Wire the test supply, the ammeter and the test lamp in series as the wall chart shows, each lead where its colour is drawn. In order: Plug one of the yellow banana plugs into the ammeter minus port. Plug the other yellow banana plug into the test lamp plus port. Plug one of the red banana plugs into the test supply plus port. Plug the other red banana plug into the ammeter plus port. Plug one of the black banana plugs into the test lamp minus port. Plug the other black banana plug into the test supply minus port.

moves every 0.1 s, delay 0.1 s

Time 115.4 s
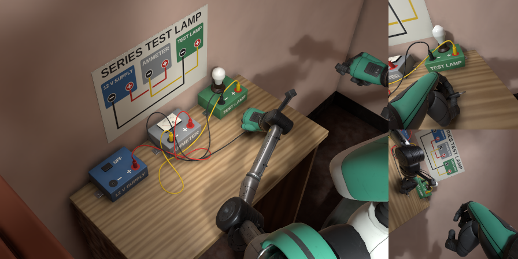C549 R610737502486575565415457531011t517528606i518566607m506544574r490540566l478539560e708714418 L550793505525590536582500442000t518465606i519444608m507456565r490459558l479460553e524762395

L500476500500501500500m500499498r499499499e495491505
L498456499500503503500t502481488i504518488m500499498r499499498e491484508
L494444495499505508500t501485491i503515491m500499498l500499498e488480509
L484444484497509514500t501488493i503512493m500499498r500499498e479482503
L473453473496512518500t501486492i503514492m500500499l500499499e467486494
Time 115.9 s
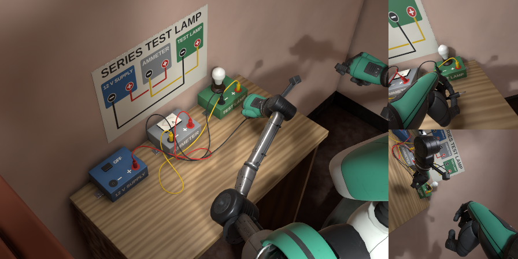C549 R609738502486575565415457531011t517528606i518566607m506544574r490540566l478539560e708714418 L548774503520592534578506438001t518465606i519444608m507455562r490458555l478458550e520757398

L463469463496514520500t502483490i504516490m500500501r500499500e457493481
L456484456496514521500t502481488i504518488l500500501e452498470
L453493453496515521500t502479487i504520487e450499462
L453496452495515521500t503477485i505521485e451496456
L454498452495515521500e455492451
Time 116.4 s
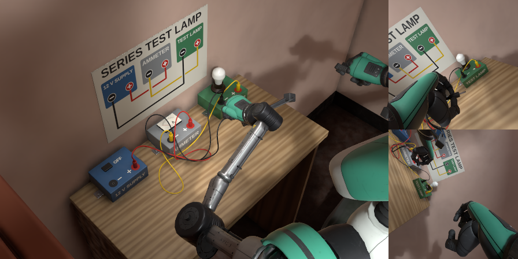C549 R609738502486575565415457531011t517528606i518566607m506544574r490540566l478539560e708714418 L526762482492596527554527420001t518465606i519444608m507455563r490457555l478458551e498753387

L454497452495514521500i505521484e458488446
L453497452496514521500e461484441
L453497452496514521500e465479435
L453497452495515521500
L453497452495515521500
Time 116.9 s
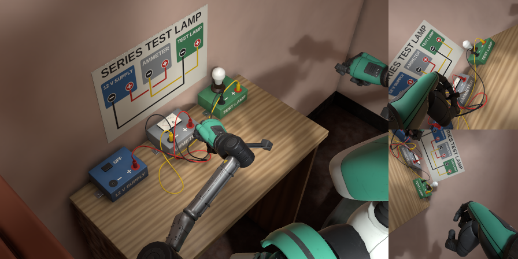C549 R609738502486575565415457531011t517528606i518566607m506544574r490540566l478539560e708714418 L501760457462589526519535408000t518465606i519444608m507455563r490457555l478458551e477746357

L453497451496514521500
L454497451496514521500
L454496452496514520500
L453497454496515520500t502479487i505520486
L449499460496515521500t502477485i505521484
